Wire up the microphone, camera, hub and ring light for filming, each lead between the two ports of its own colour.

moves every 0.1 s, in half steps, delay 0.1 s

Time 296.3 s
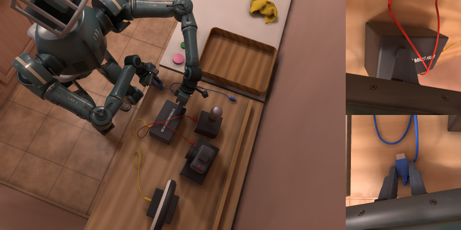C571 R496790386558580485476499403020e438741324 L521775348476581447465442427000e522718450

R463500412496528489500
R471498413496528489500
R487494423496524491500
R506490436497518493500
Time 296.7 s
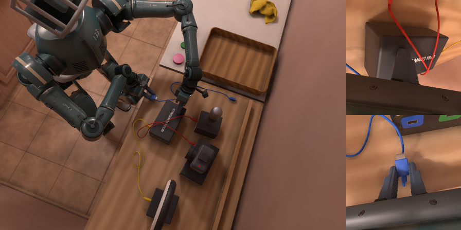C571 R489789368561574472458500409020e430741314 L521775348476581447465442427000e522718450

R528486459e494482488
R537486482
R526492496498500500500
hold
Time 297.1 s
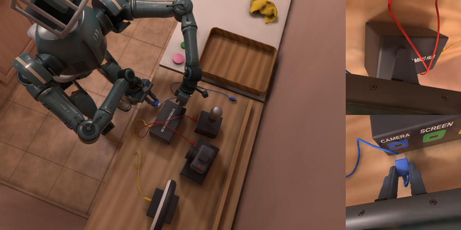C571 R495787363560573469454500411020e430739313 L521775348476581447465442427000e522718450

hold
hold
L500492502504500501526
L505472507506500499500
L517472524514500493500
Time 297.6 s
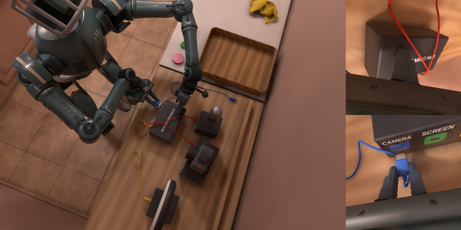C571 R495787363561573468454500411020e430739313 L521775348475582448465443426000e522718450

R498496500 L528490547524500487500
R486482491 L532506557528500484500
R473468482 L532512559528500484500e495468503
R470464481 L529526552528500486500e496478499
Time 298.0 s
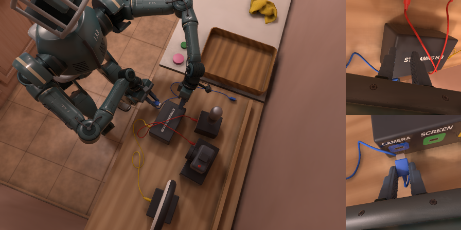C571 R494785362561573468454500411020e429738312 L525772356482590461461457419026e521712451

R473470484 L525542543524500487500
R484482488 L515562526514500493500
L502572511
R500500500 L493576505
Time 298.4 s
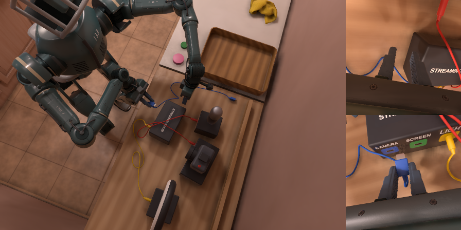C571 R489779359561573469454500411020e425734307 L530780365490596476458474413026e521711450

L484566509
L467540519
L453514528
L445500533
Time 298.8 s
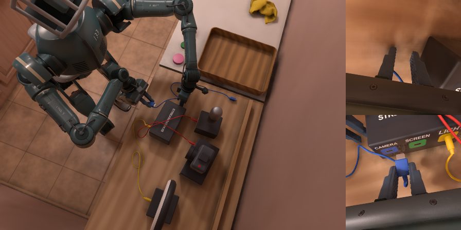C571 R489779359560573468454500411020e425734307 L527794368490597476458474413026e522716451

L446500539
L444500547e495486538
L445500553
L446500557
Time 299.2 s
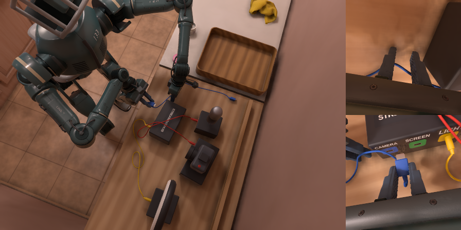C571 R489779359561573468454500411020e425734307 L515794376490596476458474413026e521714459

L447500560
L445500559
L448496556
L464474543e487508548
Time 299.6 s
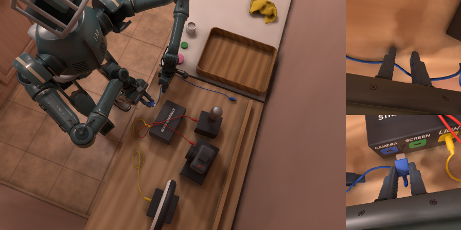C571 R489779359561573468454500411020e425734307 L502794389490596475458474413026e519714473

L482448527
L503422507
L520408486
L532416458495500503500
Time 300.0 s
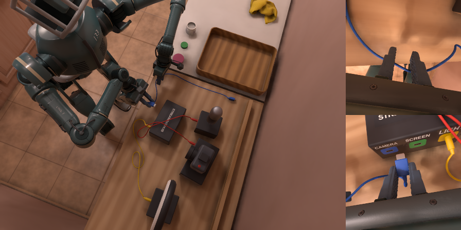C571 R489779359561573468454500411020e425734307 L498784394490596476458474413026e516713479

L537438435488500506500
L540466415484500509500
R502502500 L543486403481500510500e516498438
R505514507 L542496397479500512500e516504432
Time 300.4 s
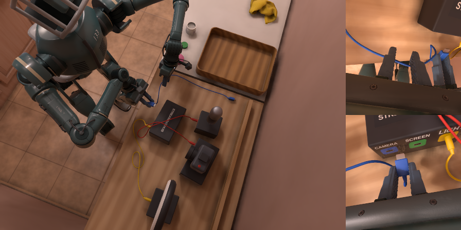C571 R488779359561573468454500411020e425734307 L506770382487594469460466415026e518709473

R509526514 L542498397479500512500
R516532520 L542500399479500510500
R520530519 L540500405479500510500
R524524514 L532500423484500509500
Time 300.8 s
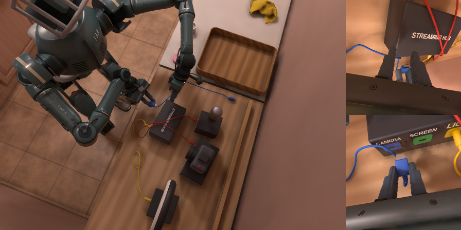C571 R491784362560573468454500411020e429738311 L516769358478586454463449422026e521713455

R525514506 L523500446488500506500
R516504500 L513498470
L504500491496498499500
hold
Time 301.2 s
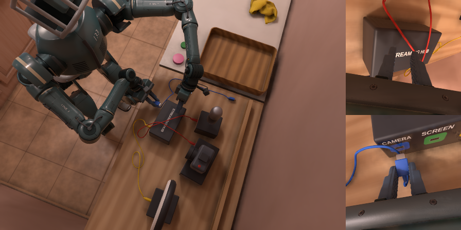C571 R495787363560573468454500411020e430739313 L521769348475582449465443426026e522716450

hold
R500500500
hold
L500500500
R500500502
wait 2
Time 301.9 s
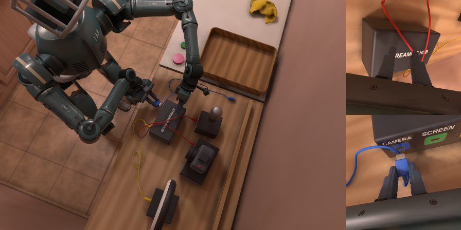C571 R495787363561573468454500411020e430739313 L520769348476582448465442426026e522716450

hold
L503500515499506494500
L505498534499514487500
L507498551498520481500
L507498561499522477500
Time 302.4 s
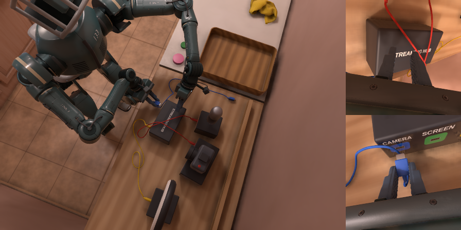C571 R495787363561573468454500411020e430739313 L521769353478583449457445429026e522715456

L507498567499524475500
L507498567498526475500
L510498566498526475500
L506498563498526475500
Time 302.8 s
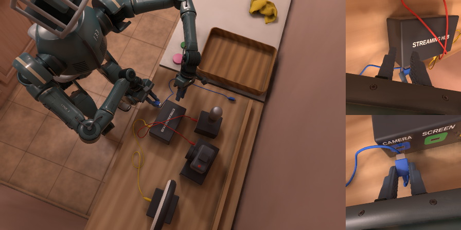C571 R495787363561573468454500411020e430739313 L522768367484586451435454439026e520715469

L501504558499526475500
L494512552499524475500e485500548
L486522542499522477500
L480526532497522479500
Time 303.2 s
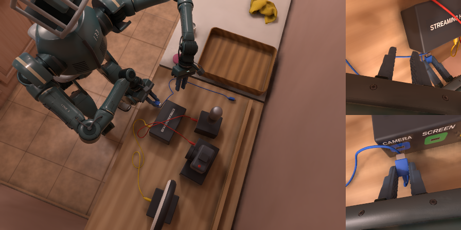C571 R495787363561573468454500411020e430739313 L522769377491588453420466451026e517715478

L477532528499522479500
L475534527499522479500
L473534527499522479500
L473532527499522479500
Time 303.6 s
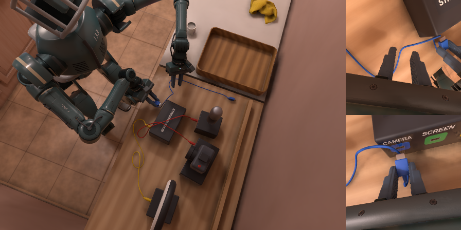C571 R495787363561573468454500411020e430739313 L517776385498588452407481468026e514718486

L475532527499520479500
L476530525499520479500
L479528520498518483500
L484520515499514487500
